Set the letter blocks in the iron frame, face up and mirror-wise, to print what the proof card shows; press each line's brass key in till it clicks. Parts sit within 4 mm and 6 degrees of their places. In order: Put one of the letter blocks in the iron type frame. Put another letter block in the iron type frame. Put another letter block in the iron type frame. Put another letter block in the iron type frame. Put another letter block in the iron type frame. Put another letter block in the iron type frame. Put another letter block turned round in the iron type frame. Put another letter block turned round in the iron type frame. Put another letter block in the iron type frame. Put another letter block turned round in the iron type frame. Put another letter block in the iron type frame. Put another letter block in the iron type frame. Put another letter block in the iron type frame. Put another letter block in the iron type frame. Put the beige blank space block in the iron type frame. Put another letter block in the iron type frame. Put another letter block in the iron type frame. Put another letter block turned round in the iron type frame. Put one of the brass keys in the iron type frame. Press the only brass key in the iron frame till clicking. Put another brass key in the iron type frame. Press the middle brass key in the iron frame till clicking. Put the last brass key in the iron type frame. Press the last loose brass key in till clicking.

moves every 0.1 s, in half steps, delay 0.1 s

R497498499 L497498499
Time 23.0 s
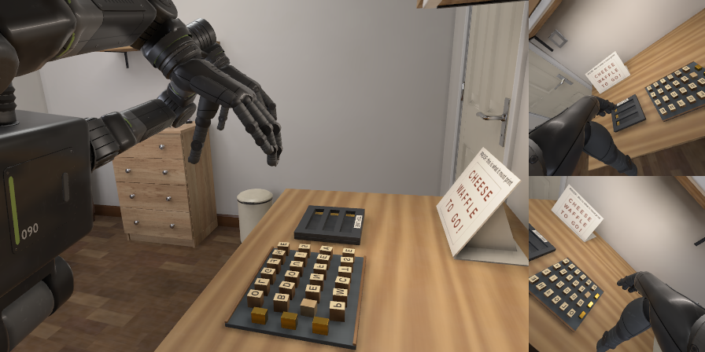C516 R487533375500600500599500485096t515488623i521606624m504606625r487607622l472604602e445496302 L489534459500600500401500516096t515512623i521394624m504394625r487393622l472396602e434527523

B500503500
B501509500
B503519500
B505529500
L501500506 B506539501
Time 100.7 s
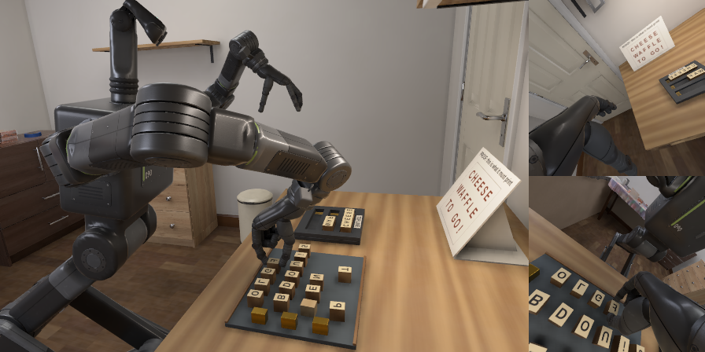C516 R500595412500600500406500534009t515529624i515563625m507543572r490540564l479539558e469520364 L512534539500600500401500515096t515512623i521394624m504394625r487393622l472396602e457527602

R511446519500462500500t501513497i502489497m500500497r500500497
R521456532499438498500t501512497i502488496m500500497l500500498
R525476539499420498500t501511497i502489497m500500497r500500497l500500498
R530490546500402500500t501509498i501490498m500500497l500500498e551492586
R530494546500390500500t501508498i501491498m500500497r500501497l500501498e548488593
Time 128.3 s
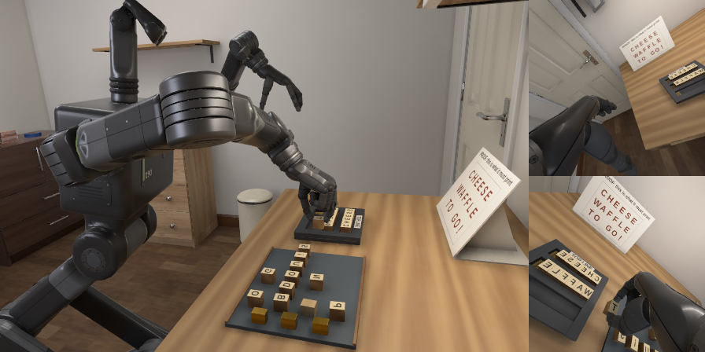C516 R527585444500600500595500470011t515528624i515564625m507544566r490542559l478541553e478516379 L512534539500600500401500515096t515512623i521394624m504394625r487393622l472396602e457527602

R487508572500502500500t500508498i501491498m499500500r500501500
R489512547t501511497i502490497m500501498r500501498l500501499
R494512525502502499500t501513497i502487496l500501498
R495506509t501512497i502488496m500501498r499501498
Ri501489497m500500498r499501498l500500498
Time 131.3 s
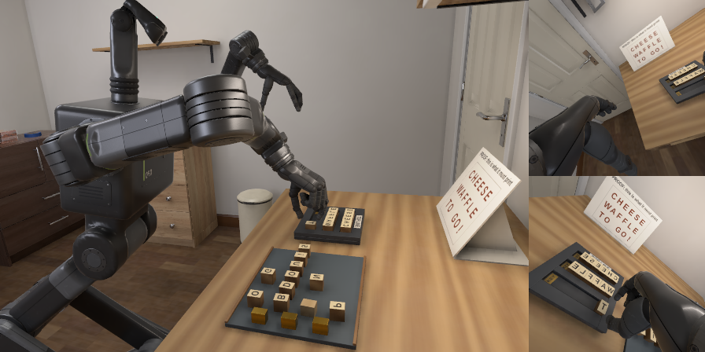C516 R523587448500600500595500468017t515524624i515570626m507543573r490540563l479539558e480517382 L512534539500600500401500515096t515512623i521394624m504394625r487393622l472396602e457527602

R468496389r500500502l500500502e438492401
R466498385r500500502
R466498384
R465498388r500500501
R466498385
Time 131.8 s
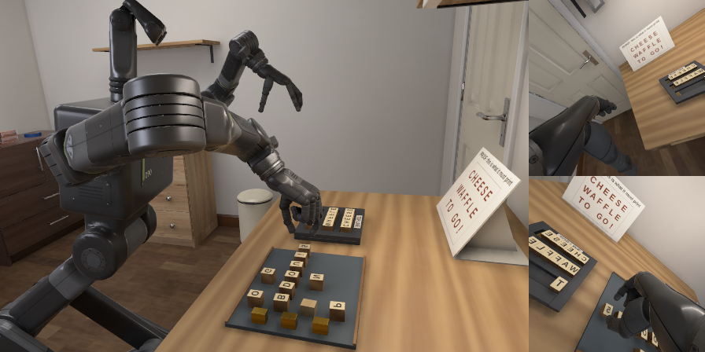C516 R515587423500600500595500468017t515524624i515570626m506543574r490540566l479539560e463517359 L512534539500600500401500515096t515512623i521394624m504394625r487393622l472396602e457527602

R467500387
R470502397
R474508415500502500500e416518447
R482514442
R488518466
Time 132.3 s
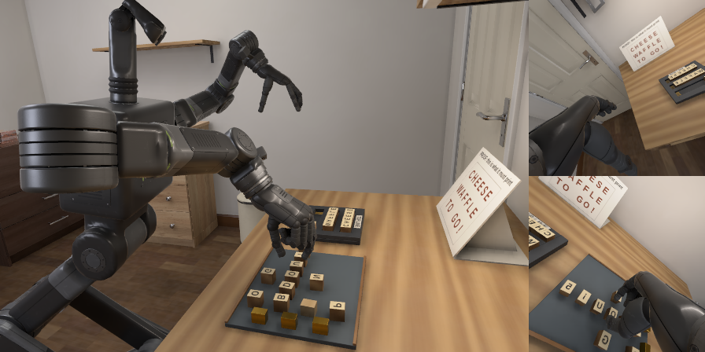C516 R509588402500600500595500467017t515524624i515570626m506543574r490540566l479539560e445522345 L512534539500600500401500515096t515512623i521394624m504394625r487393622l472396602e457527602

R495514485
R497506495
hold
hold
R497512499
R498526501500502500500
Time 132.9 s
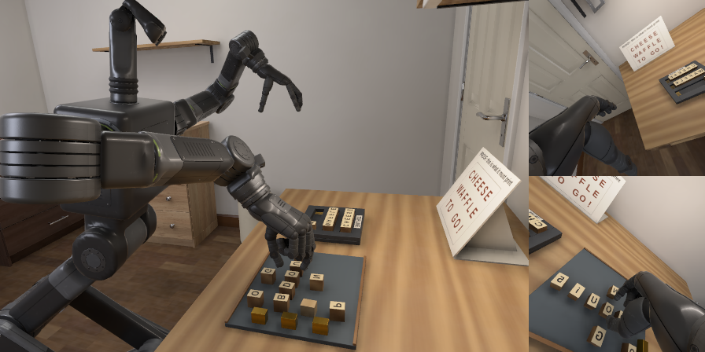C516 R508590399500600500594500467017t515524624i515570626m506543574r490540566l479539560e441524343 L512534539500600500401500515096t515512623i521394624m504394625r487393622l472396602e457527602

R498530501
R500522500
R499512498
hold
hold
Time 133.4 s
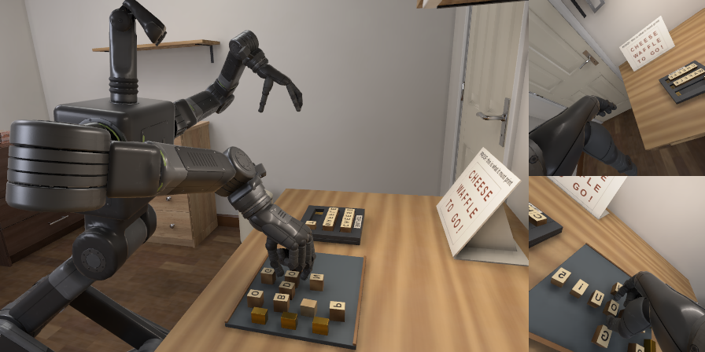C516 R508596399500600500594500466017t515524624i515570626m506543574r490540566l479539560e443526343 L512534539500600500401500515096t515512623i521394624m504394625r487393622l472396602e457527602

Rt500502500i500496499
Rt500504500i500494499
Ri500494500
Rt500504500
Rt501505499i501495499
Rt502519494i503482493m500500498r500500498l500500498
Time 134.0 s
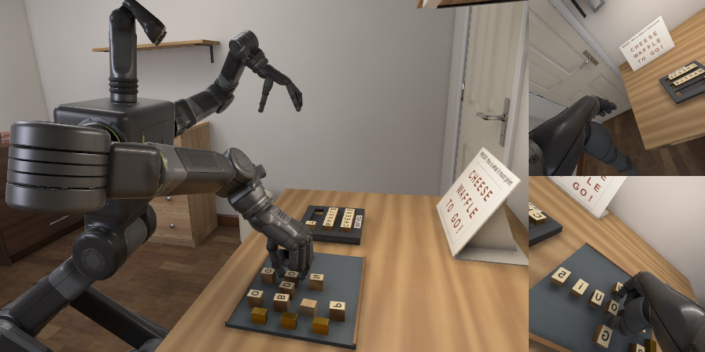C516 R508596399500600500594500466011t515528624i515565626m506543574r490540566l479539560e443526343 L512534539500600500401500515096t515512623i521394624m504394625r487393622l472396602e457527602

R498496501t503529489i505472488m500500497r500500497l501500497
R498482501t503525491i504477490
R499466503i504477491m500500497r500500497l501501497
R502448514t502522492i503479492m500500497r500500497
R509444533t502521493i501480492m500500497l501500498
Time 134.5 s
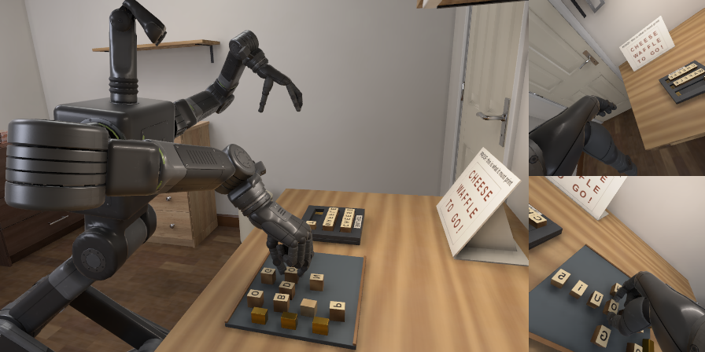C516 R509592399500600500594500466008t515530624i516563625m506543570r490540562l479540556e442524343 L512534539500600500401500515096t515512623i521394624m504394625r487393622l472396602e457527602

R519456569t502519494i503482494m500500497r500500497l500500498e562458544
R528478597t502516495i503484495m500500497l500500498
R533492619498498501500t501515496i502486496m500500497r500501497l500500498
R537498626t501514496i502486496m500500497l500501498
R535498627500498500500t501512497i502487496r500501498
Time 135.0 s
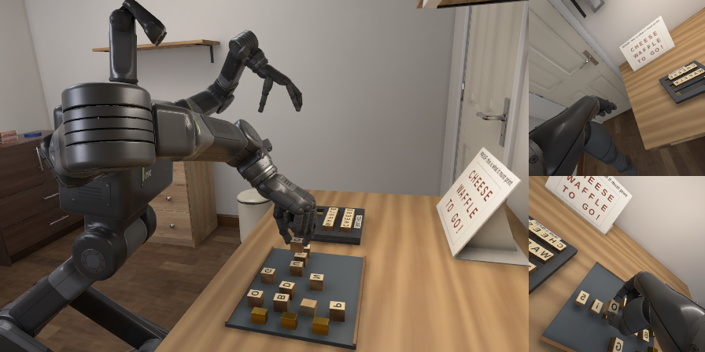C516 R514585419500600499594500467008t515530624i515564625m506543566r490541558l479540553e463516359 L512534539500600500401500515096t515512623i521394624m504394625r487393622l472396602e457527602

R535498627t501511497i502489497m500501498e590488608
R534498625502498499500t501510497i502490497r500501499l500501499e579494613
R532498622t501509497i501491497m500501499e568498612
R529502610t501509498m500501499r500501499e555506604
R525504592t501511497i501489497r499501499e541506587
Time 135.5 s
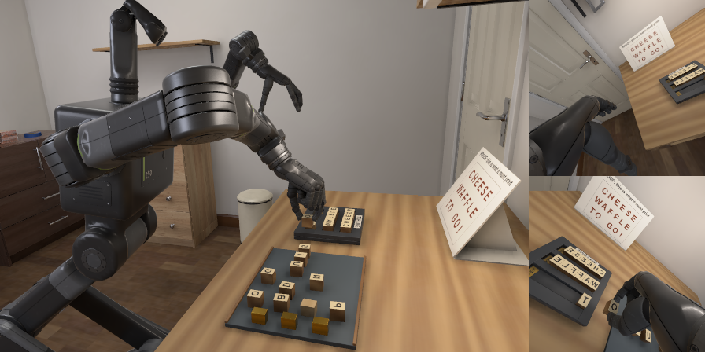C516 R522585445500600499595500468009t515529624i516564625m506544563r490542557l478541551e478515380 L512534539500600500401500515096t515512623i521394624m504394625r487393622l472396602e457527602

R517510565t502515496i503485496
R510514540t502517495i503484495
R504510518r500501500
Rt501516496
Rt501514496i501486495
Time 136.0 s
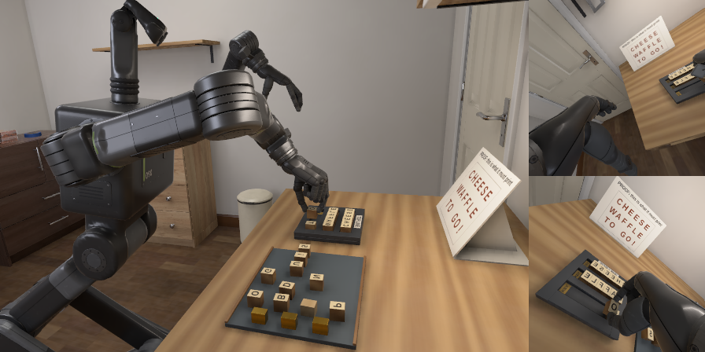C516 R526588460500600500595500468009t515530624i516563625m506545562r490543556l478542551e485517394 L512534539500600500401500515096t515512623i521394624m504394625r487393622l472396602e457527602

R499498498500498500500i501487496
Rt501512497i501488497
Rt502511497i502489497
Rt502510497i502490497
R496504497t501508498i501492498
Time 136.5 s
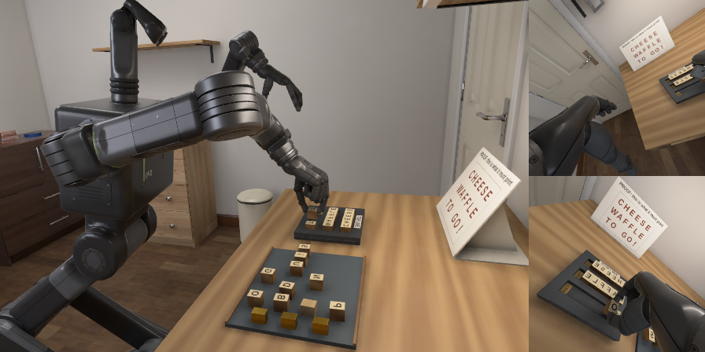C516 R527588460500600500595500469010t515530624i515564625m506545562r490543556l478542551e485517394 L512534539500600500401500515096t515512623i521394624m504394625r487393622l472396602e457527602

R496516497t501507498i501493498
R498526496m500500501
R499528498i501492498
R498522496t500508498
R495516494t500510498i501490497
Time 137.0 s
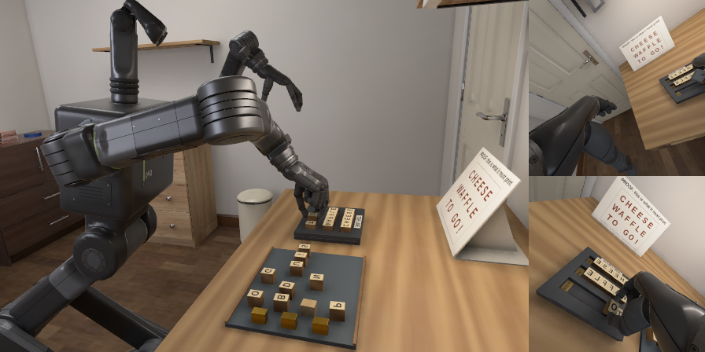C516 R527593460500600500595500469010t515529624i515564625m506545563r490543556l478542551e486520394 L512534539500600500401500515096t515512623i521394624m504394625r487393622l472396602e457527602

R494508492t500505499i501495499
R495502494t501500500i501500500
Rt500499500i500501500
Rt500498500i500502500
Rt500498500i500502500
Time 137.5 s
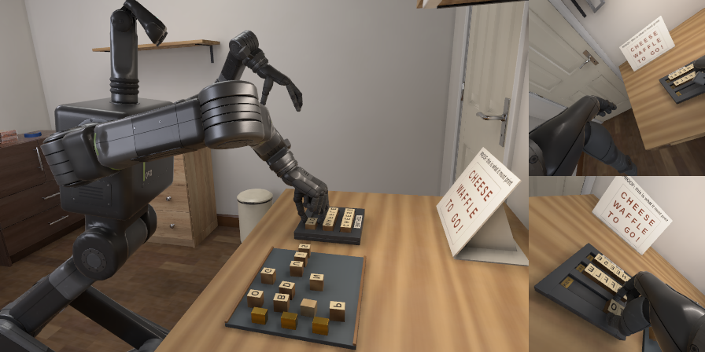C516 R526595459500600500595500469012t516528624i516566626m506545563r490543556l478542551e486521393 L512534539500600500401500515096t515512623i521394624m504394625r487393622l472396602e457527602

Rt500497500i500502500
Rt500498500i500502500m500499501r500499501l500499501
R497494499m500499505r500500503l500499504
R497484499m500500506r500500504l500499503
R498470496t500498500i500502500m500500506r500499503
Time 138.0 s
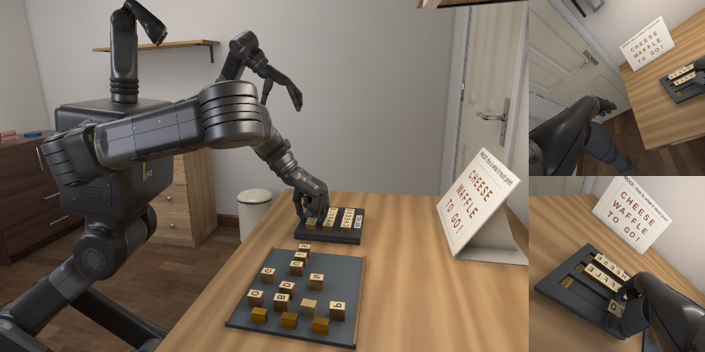C516 R526594459500600500595500469016t515526624i516568626m506544567r490543559l478540554e486520393 L512534539500600500401500515096t515512623i521394624m504394625r487393622l472396602e457527602

R494458478m500500502r500499502l500500502
R490456456500502500500m500500502r500497504
R486470423m500500502r500498504
R484486399500502500500l501500502
R483496382500502500500m500500502r500500502
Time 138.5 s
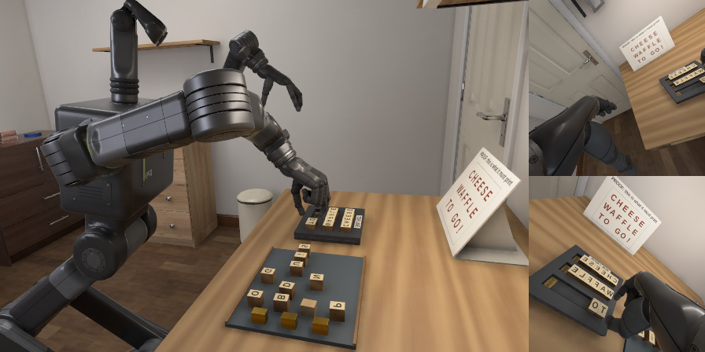C516 R524587447500600500595500468018t515524624i516570626m506544571r490540564l478540556e480516382 L512534539500600500401500515096t515512623i521394624m504394625r487393622l472396602e457527602

R481496379500504500500m500500502r500500502
R480498377m500500502l500500501e429502401
R478498378500502500500e422502404
R480498377500502500500m500500501l500499501
R480498377500504500500
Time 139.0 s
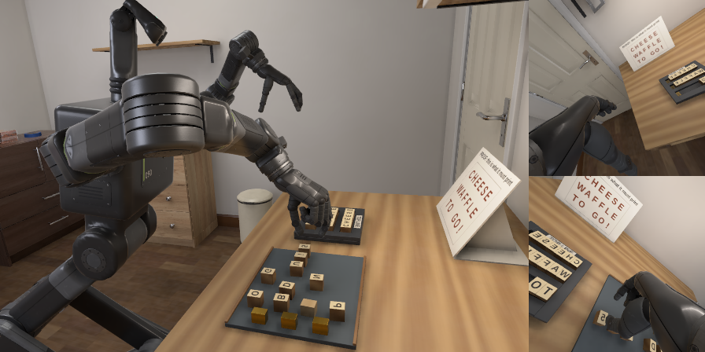C516 R520587422500600500594500466018t515524624i516570626m506544573r490540566l478540558e467516363 L512534539500600500401500515096t515512623i521394624m504394625r487393622l472396602e457527602

R482498376
R480498377l501500501
R478498378500502500500l501500501e399522439
R480498381500504500500
R483502393
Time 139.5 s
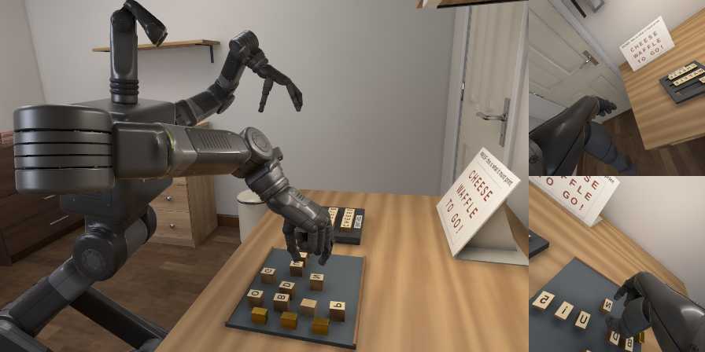C516 R516587394500600500593500464018t515524624i516570626m506544574r490540566l479539559e444522345 L512534539500600500401500515096t515512623i521394624m504394625r487393622l472396602e457527602

R485510410
R491514438500502500500
R493518461
R497514484
R497506495
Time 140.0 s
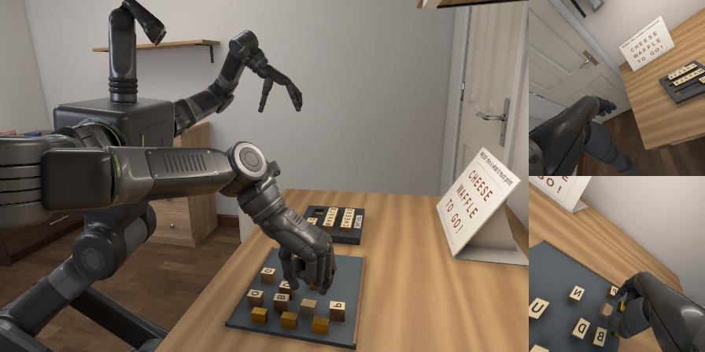C516 R513590377500600500593500462018t515524624i516570626m506544574r490540566l479539559e429528338 L512534539500600500401500515096t515512623i521394624m504394625r487393622l472396602e457527602

hold
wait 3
R501496502
hold
hold
hold
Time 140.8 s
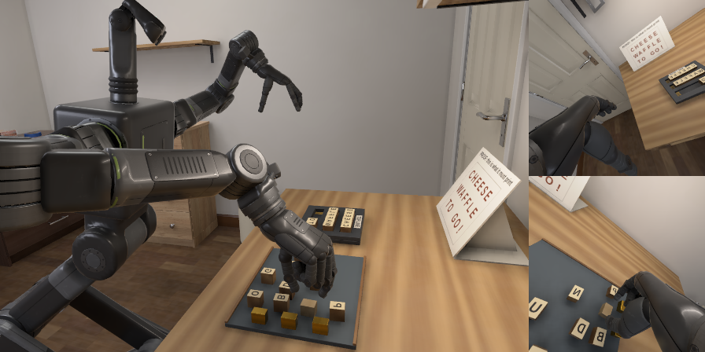C516 R514590377500600500593500462018t515524624i516570626m506544574r490540566l479539559e429527338 L512534539500600500401500515096t515512623i521394624m504394625r487393622l472396602e457527602

R498516501
R498532501500498500500
R498536501
R499524498
R499512498
hold
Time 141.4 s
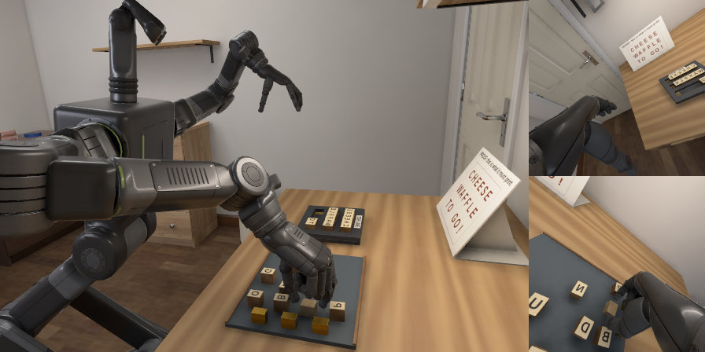C516 R514596377500600500593500463018t515524624i516570626m506544574r490540566l479539559e430529338 L512534539500600500401500515096t515512623i521394624m504394625r487393622l472396602e457527602

R498500501
Rt500502500i500497500
Rt500504500i500495500
Rt500504500i500495500
Rt500504500i500495500
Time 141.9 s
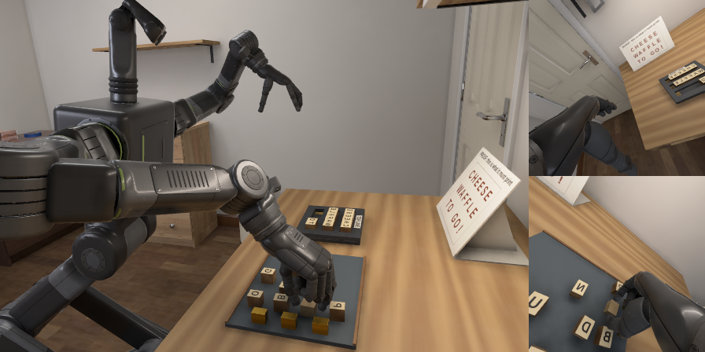C516 R514596377500600500593500463016t515525624i516568626m506544574r490540566l479539559e430529338 L512534539500600500401500515096t515512623i521394624m504394625r487393622l472396602e457527602

Rt499500500i500498499
Rt500510497i501488496m500500499r500501499l500500499
R498496501t502520494i503480493m500500497r500500497l500500497
R498484501t503524492i504477492
R499468503t503524491i504477491m500500497r500500497
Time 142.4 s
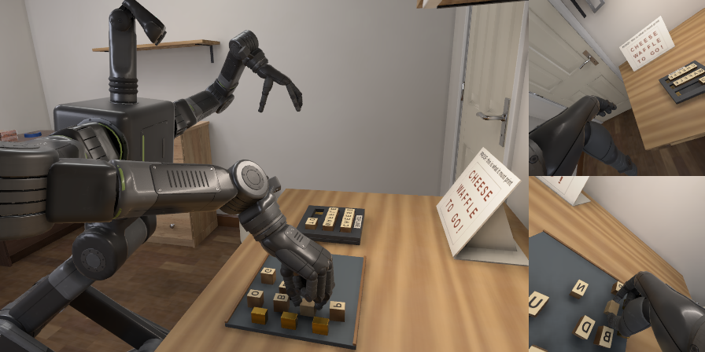C516 R514596377500600500593500463009t515529624i516563625m506544573r490540565l479540558e430529338 L512534539500600500401500515096t515512623i521394624m504394625r487393622l472396602e457527602

R502450508t503524492i502478491m500500497r500500497l501501498e498480501
R502442523500498500500t503521493i500479492m500500497l501501498e510472507 Le496496500
R507452554t504519494i500481493m500500497r500500497l501501498
R512472587t504517495i502484495m500500497r500500497l500500498
R518486609500498500500t503514496i501487496m500500497l500500498
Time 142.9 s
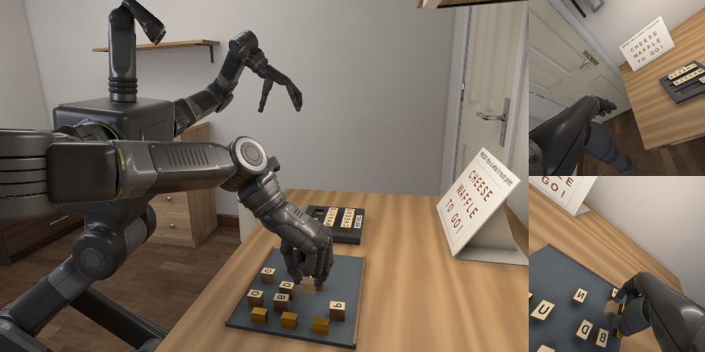C516 R515586384500600500593500464009t515529624i516562625m506544568r490540560l479541554e435524341 L512534539500600500401500515096t515512623i521394624m504394625r487393622l472396602e456526602

R519496617t502511497i501490497m500500497r500501497l500500498
R519498617500498500500t501509498i501491498m500500497l500501498e599466560
R517498618t500507498i501493498m500501498 Le505502497
R517498616500498500500m500501498r500501499
R517498616500498500500t500506499i501494498m500501500r499502499
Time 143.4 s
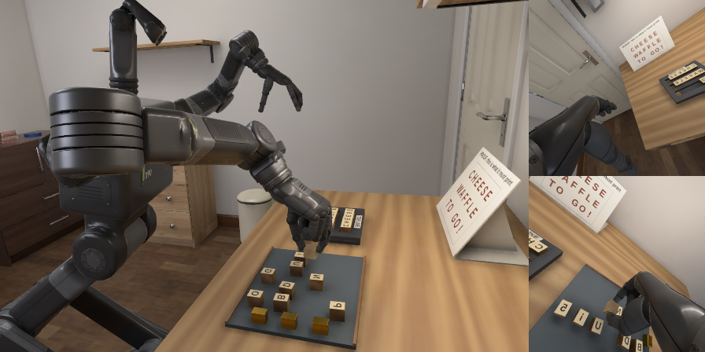C516 R519585410500600500594500465010t516529624i515563625m507545563r490541557l478541552e458517355 L512534539500600500401500515096t515512623i521394624m504394625r487393622l472396602e457527602

R517498618
R517498616500498500500t501510498i502491498
R517498616t501511497i502490497r500501500
R517498616502496499500t501512497i502488497
R517498616t500511497i501489497m500500499e556496602
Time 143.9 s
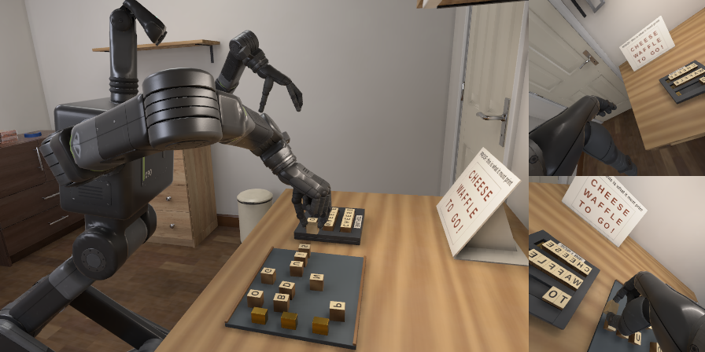C516 R524585438499600499594500466010t516529624i516563625m507545563r490543556l478542551e477515376 L512534539500600500401500515096t515512623i521394624m504394625r487393622l472396602e457527602

R517498611t500510497
R514502601t500509498i501490497
R511504585499498498500t501508498i501491498
R507510558t501507498i501492498
R504512538m500500501
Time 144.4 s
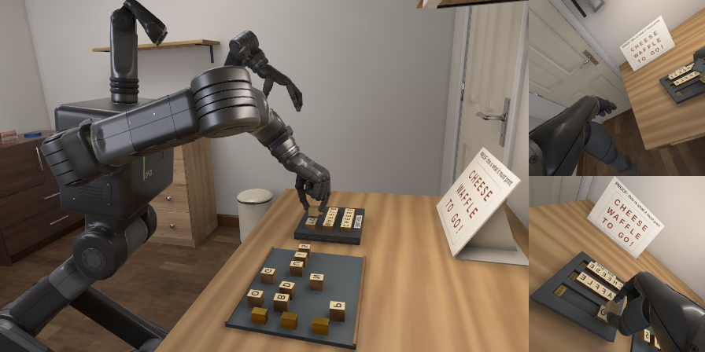C516 R528586462500600499595500468010t515529624i515563626m507545562r490543556l478542551e485516397 L512534539500600500401500515096t515512623i521394624m504394625r487393622l472396602e457527602

R500510515t500506498i501493498
Rt500506499i501494498m500499502r500500501l500500501
Rt500507499i501493498
Rt500509498i501491498
Rt501511497i502489497
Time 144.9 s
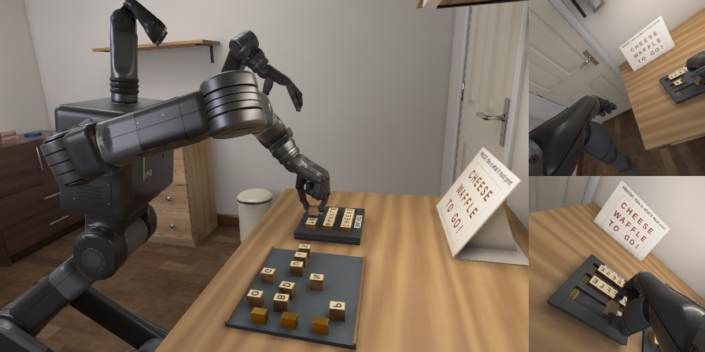C516 R528588465500600499595500468010t515529624i515563625m507544564r490543557l478542552e486517399 L512534539500600500401500515096t515512623i521394624m504394625r487393622l472396602e457527602

Ri502490497m500501499r500500499l500500499
Rt500508498i501491498
Ri501492498
Rt501507498l501500500
Rt501506499i501493498m500500501
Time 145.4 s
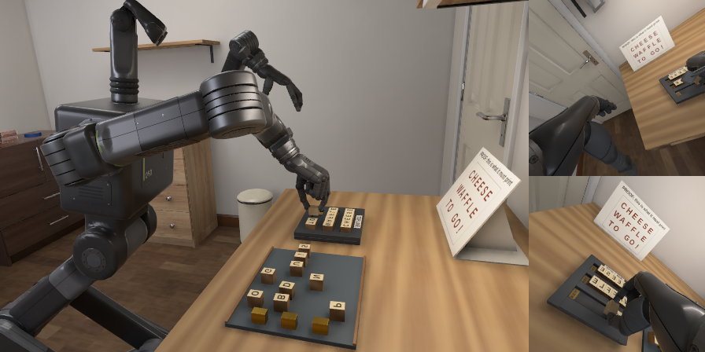C516 R528588465500600500595500468010t515529624i515564626m507545563r490543556l478542551e486517399 L512534539500600500401500515096t515512623i521394624m504394625r487393622l472396602e457527602

Rt501505499i501494498r500500501l501500501
Rt500505499m500499502r500499502l500499502
Rm500499502
R498506496t501509498i501492498
R498520496t501511497i501490497m500500499r500501499l501500499
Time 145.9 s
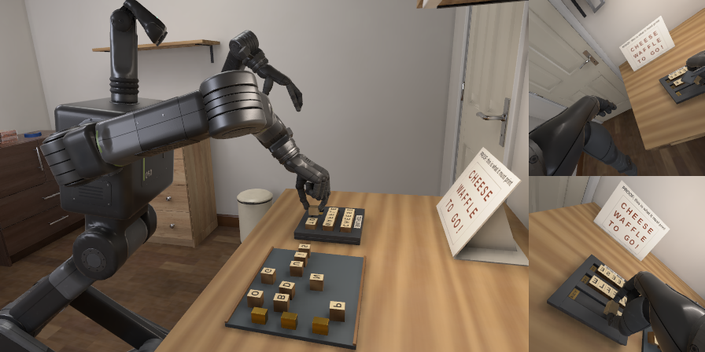C516 R528588465500600499595500468010t515528624i516563625m507544565r490542558l478541553e486517399 L512534539500600500401500515096t515512623i521394624m504394625r487393622l472396602e457527602

R498530496m500501498l501501498
R499530498r500501498
R498522496l500501499
R497514493
R494508492t500506499i501495499
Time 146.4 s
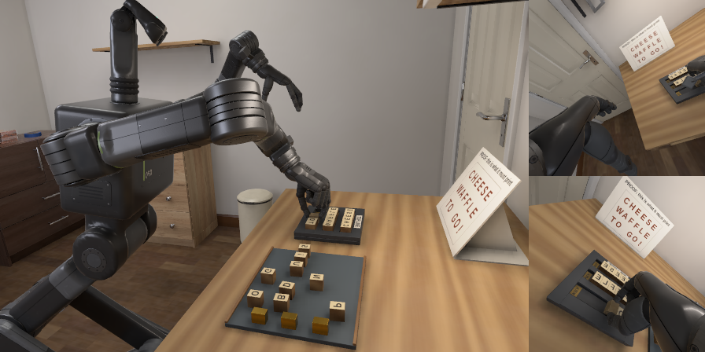C516 R528594465500600500595500468010t515529624i515563625m507545563r490543557l478542551e487521399 L512534539500600500401500515096t515512623i521394624m504394625r487393622l472396602e457527602

Rt500501500i500501500r500500501
Rt500499500
R496498497t500499500i500502500
Rt500498500i500502500
Rt500498500i500502500
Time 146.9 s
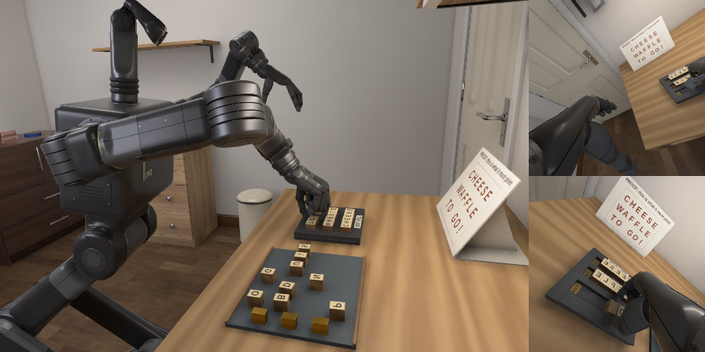C516 R528595464500600499595500468013t515527624i515565625m507545563r490543557l478542551e487521398 L512534539500600500401500515096t515512623i521394624m504394625r487393622l472396602e457527602

Ri500502500
Ri500502500m500499504r500500502l501498503
R497496499m500499505
R497484499m500499505l500499503
R496470497t500498500i500502500r500500502l500500502
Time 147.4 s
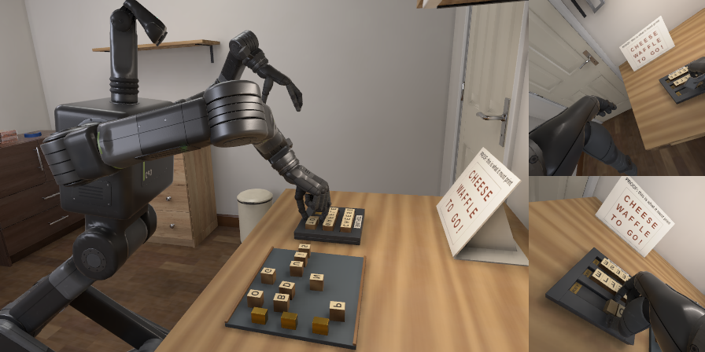C516 R528595464500600499595500468015t515526624i515567625m507544567r490543559l479540553e487521398 L512534539500600500401500515096t515512623i521394624m504394625r487393622l472396602e457527602

R492458482m500500502l500500502
R481456465m500500502r500500502l501499503
R468468436m499499503r499500502
R455482413m499499503l500499503
R449494396501502502500m500500502r500500502
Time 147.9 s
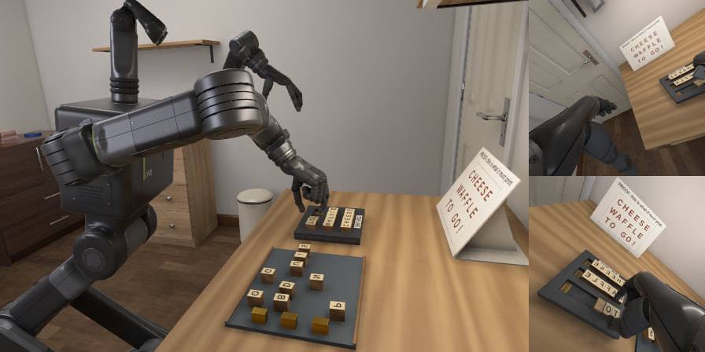C516 R524587456501600500595499468017t515524624i515570625m506543571r490542562l479539557e482516388 L512534539500600500401500515096t515512623i521394624m504394625r487393622l472396602e457527602

R447496392m500501502
R446498393r500499501
R447498395r500499501e433496403
R447498395500502500500m500500501e422500404
R448498394r500499501e412504406
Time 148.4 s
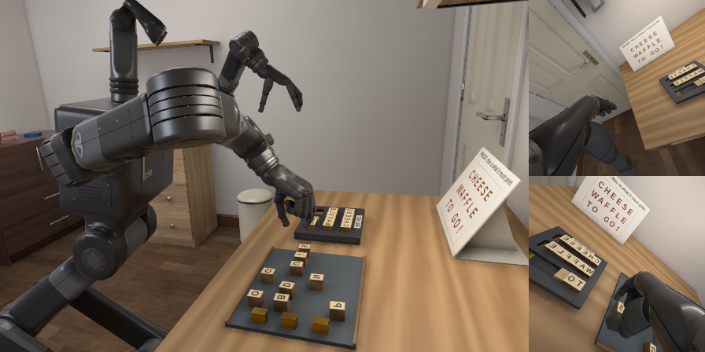C516 R512587432500600500595500467018t515524624i515570625m506543573r490542564l478539559e467515364 L512534539500600500401500515096t515512623i521394624m504394625r487393622l472396602e457527602

R445500391
R447500395498502501500r500499501
R452504406r500499501
R459508422
R472516445
